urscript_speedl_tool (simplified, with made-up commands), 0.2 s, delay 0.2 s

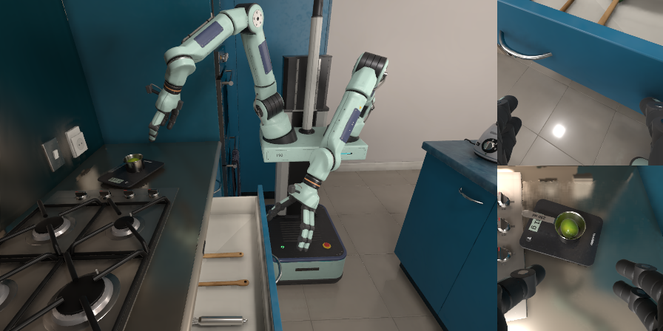R -345 332 950, -44 88 19, 19 -12 97, 89, tips 0 -57 177, 15 55 178, -15 55 178. L 119 622 709, -48 82 -31, -55 0 84, 152, tips 0 90 177, 15 -91 178, -15 -91 178. Camera 681, -1 46 89, 100 2 0

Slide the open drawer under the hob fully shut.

right: speedl(in_tool([0.000, 0.000, 0.000, 0.00, 0.00, 0.00]), a=5)
right: rq_move(105)
right: set_thumb([0.000, 0.000, 0.000])
right: set_index([0.000, 0.000, 0.000])
right: set_middle([0.000, 0.000, 0.000])
left: speedl(in_tool([0.153, 0.113, 0.124, -0.10, 0.20, 0.12]), a=5)
left: rq_move(0)
left: set_thumb([0.000, 0.000, 0.000])
left: set_index([0.000, 0.000, 0.000])
left: set_middle([0.000, 0.000, 0.000])
